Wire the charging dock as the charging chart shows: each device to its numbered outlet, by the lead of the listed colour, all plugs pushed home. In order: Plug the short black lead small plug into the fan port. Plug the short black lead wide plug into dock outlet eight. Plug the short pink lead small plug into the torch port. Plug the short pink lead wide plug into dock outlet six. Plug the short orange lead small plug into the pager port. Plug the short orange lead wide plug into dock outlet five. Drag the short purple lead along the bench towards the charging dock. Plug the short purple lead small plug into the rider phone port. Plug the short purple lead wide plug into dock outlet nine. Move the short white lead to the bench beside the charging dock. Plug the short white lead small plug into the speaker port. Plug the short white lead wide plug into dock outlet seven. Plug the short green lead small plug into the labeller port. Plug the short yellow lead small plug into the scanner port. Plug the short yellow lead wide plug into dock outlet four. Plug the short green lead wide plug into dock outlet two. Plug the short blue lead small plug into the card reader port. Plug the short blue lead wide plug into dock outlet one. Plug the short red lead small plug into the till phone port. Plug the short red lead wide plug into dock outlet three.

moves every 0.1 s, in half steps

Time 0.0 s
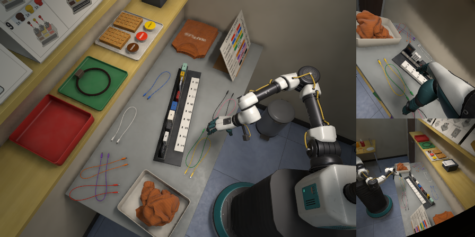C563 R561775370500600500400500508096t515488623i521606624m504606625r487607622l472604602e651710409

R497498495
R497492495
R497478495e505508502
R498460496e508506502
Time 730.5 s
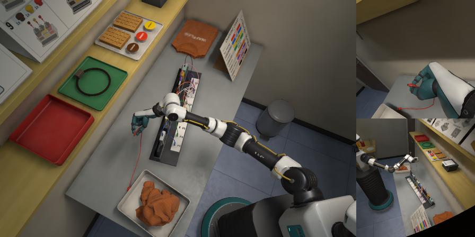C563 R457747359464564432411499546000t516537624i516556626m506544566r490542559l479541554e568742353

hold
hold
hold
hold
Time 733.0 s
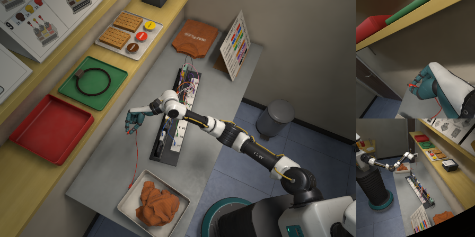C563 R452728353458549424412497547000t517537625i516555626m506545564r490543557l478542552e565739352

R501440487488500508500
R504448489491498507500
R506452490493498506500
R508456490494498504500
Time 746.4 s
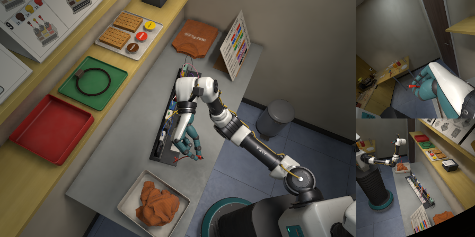C563 R519676307556542429421500438000t508538623i516554625m506545563r490543556l478542551e559719354

R503584499
R503578499503496499500
R503556499
R503534497
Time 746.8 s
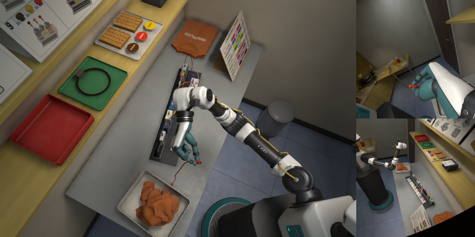C563 R519690308558543431423502436000t508538623i516554625m506545563r490543556l478542551e568725360

R501520496
R501520496
R501518496500498500500m500500501r500500501
R501520498
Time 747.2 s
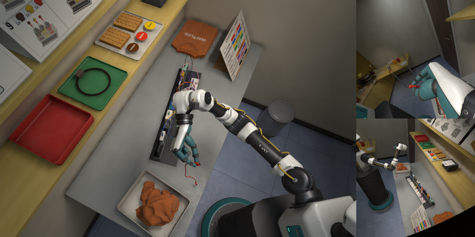C563 R519695307559543431423501436000t508538623i516554625m506545563r490543556l478542551e571726361

R501518498
R503520499501500498500
R503518497
R503518499501498498500
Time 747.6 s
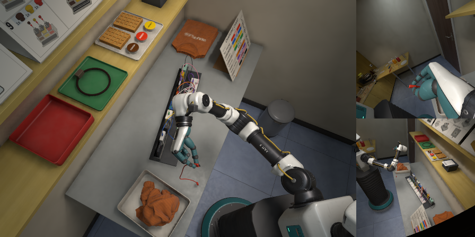C563 R519699307559542431423502436000t508538623i516554625m506545564r490543557l478542551e573727363

R504518500
R506520502500498500500
R507520505500498500500
R510520508
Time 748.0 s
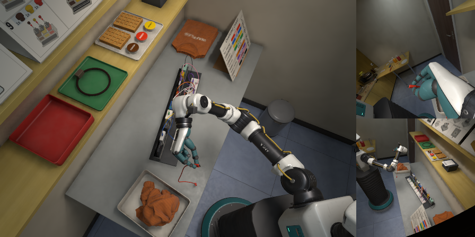C563 R520704309561542432425502434000t508538623i516554625m506545564r490543557l478542551e576727364

R518524520503494499500
R528530537505492498500
R537528562506490496500
R543522582506490496500
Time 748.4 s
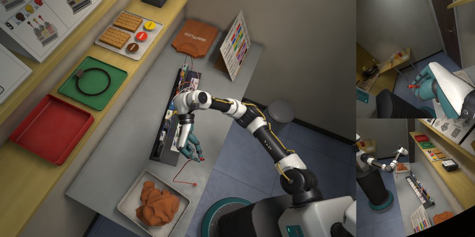C563 R526710318565542437428506431000t508538623i516554625m506545564r490543557l478542551e583723369

R541510596503492497500t504508498
R535504600500496500500t504510497i502490496m500500499r500500499
R519504598499502504500t504512497i502488496
R504512592501508509500t504513496i503487495
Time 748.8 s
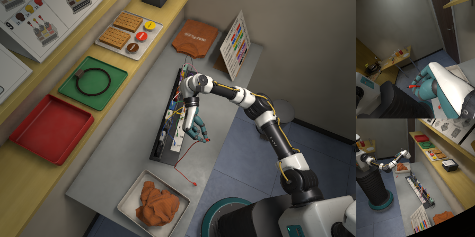C563 R531712338565543437429505430000t508539623i517553625m507545563r490543556l478542551e592712373

R493542571513508512500t504515495i502486494
R489572549526502515500t504516494i502485493
R487590538537498515500i501486494
R486588540542496515500t507515495
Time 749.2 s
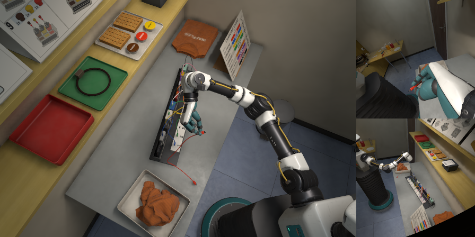C563 R528726350559559445427510433000t504541622i517551624m507545563r490543556l478542551e592712373

R484588545547496517500
R478582545551494518500t513514496
R462578536554496522500
R443572524552498527500
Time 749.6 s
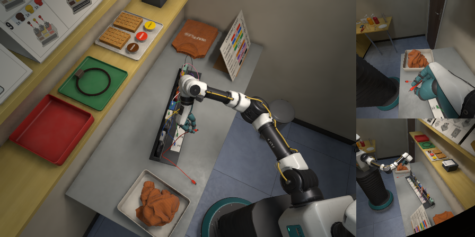C563 R522744360551581470426523437000t504540622i517550624m507545563r490543556l478542551e590718372

R427564510548502530500
R418558500546506531500
R411554490546514531500
R409552489546520529500
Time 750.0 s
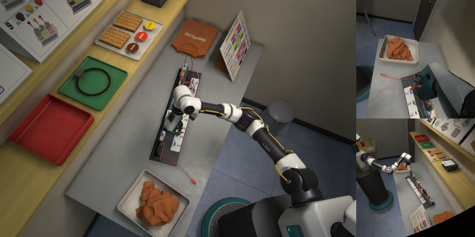C563 R505757362532594496418526449000t505540622i517550624m507545563r490543556l478542551e583730367

R416550490548526526500
R423548493548532526500
R432548497548538526500
R441546498545542527500
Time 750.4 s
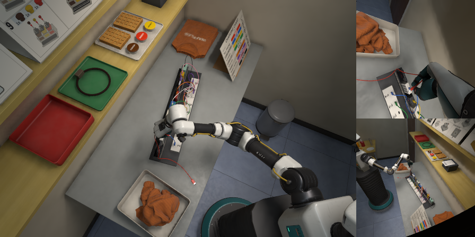C563 R490767363519596521406524477000t505540622i517550624m507545563r490543556l478542551e575746356

R449546497545542527500
R457548495545542529500
R466552493546540529500
R477552488551536529500
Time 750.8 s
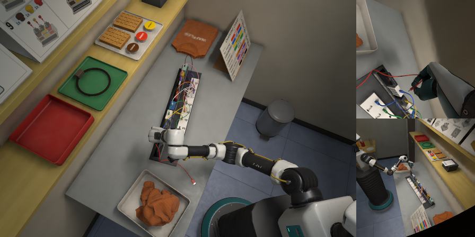C563 R481777363511589545401507509000t505540622i517550624m507545563r490543556l478542551e571764339

R488554482553528523500
R499552476550520516500
R506544474539510509500
R505524483524504505500
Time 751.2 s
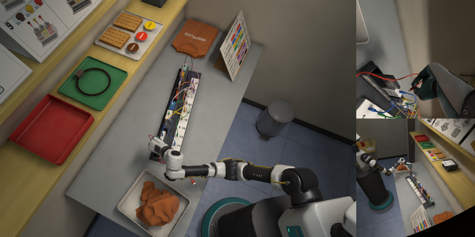C563 R481787360510573568402493521000t505540622i517550624m507545563r490543556l478542551e574776321

Rt511513497i502488495l500500499
Rt510508498i501493497
Rt509505499i500496498
Rt509506499
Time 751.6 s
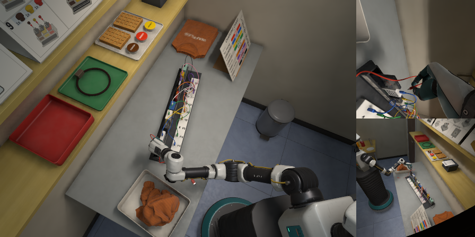C563 R481787360509571569403492521000t507538623i517552625m507545563r490543556l478542550e575777320

Rl500500501
Rt506508499m500500501
hold
hold
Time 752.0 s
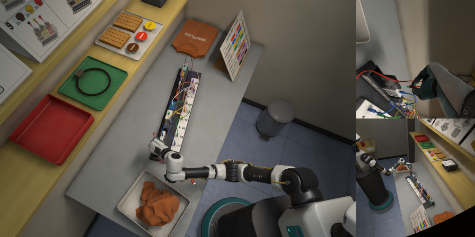C563 R481787360509571569403492521000t508538624i516553625m507545564r490543556l478542551e575777319

R489492478t504508498i501493498l501500500
R478490459t504506498i501494498r500500501
R465490447t505505499i501495499m500499501r500499502l501499501
R464492451t505504499m500499502l501499502
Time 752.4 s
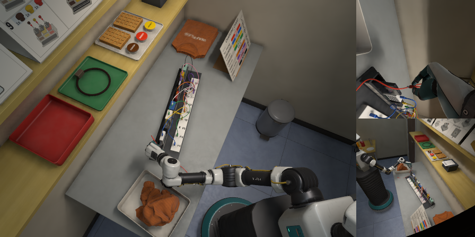C563 R475786353509571569403492521000t508537624i517553625m507544564r490542557l478541552e571777313

R461492458i500496499m500499503r500499502
R466494467r500499502l500500502
R478496480m500500502
hold
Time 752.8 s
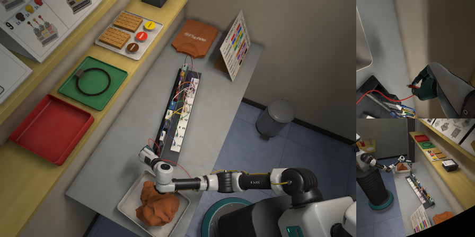C563 R469786348510571569403492521000t510537624i516553626m507544567r490541560l478541554e564774306

hold
hold
hold
hold
R533496504501506507500
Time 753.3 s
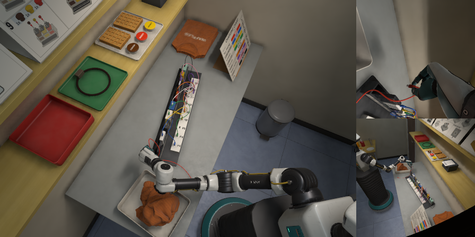C563 R469786348509571569403492521000t510537624i516554626m507544567r490541560l478541554e564774306

R561498514505512515500
R575500528508516518500
R567500542506516517500
R554502554505514515500
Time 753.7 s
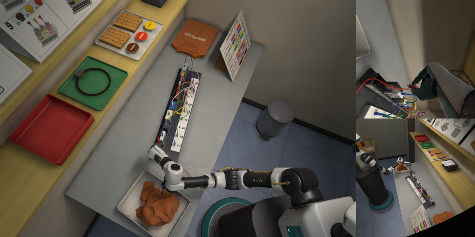C563 R481786353508570571406481529000t510537624i516553626m507544567r490541560l478541554e575780312

R544506563504512510500
R525512566504508510500
R511516565505508509500
R491518550
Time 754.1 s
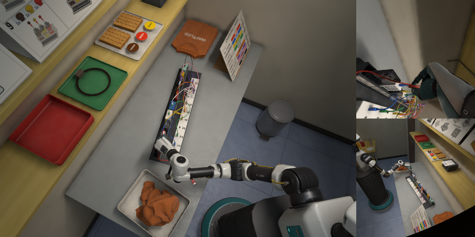C563 R487789366507568572410473535000t510537624i516553626m507544567r490541560l478541554e583780323

R477516532
R478508513
R490502503
hold
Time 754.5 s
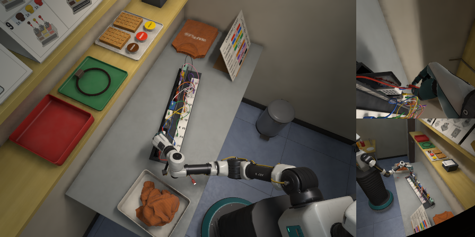C563 R483791370508568573411472536000t510537624i516554626m507544567r490541560l478541554e580778323

hold
R503496499
hold
hold
hold
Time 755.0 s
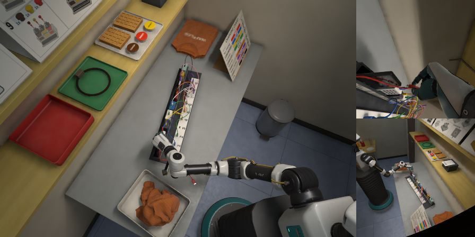C563 R483792371508568573411472535000t510537624i516554626m507544567r490541560l478541554e580778323

hold
R501504498
R501512498
R501518496
R501518496
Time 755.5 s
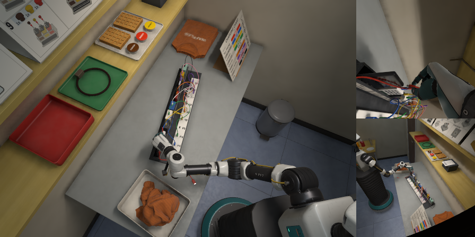C563 R483794370508568573411472535000t510537624i516554626m507544567r490541560l478541554e580779323

R501512496
R500506496
R499502491
R500498489
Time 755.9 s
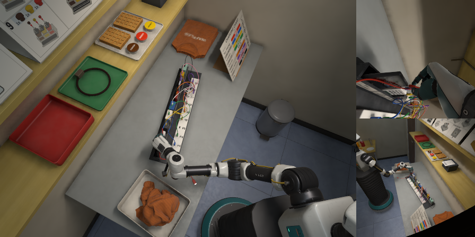C563 R483796370508568573411472535000t510537624i516554626m507544567r490541560l478541554e580779322

R500496489
R500496489
R500496489
R499496491
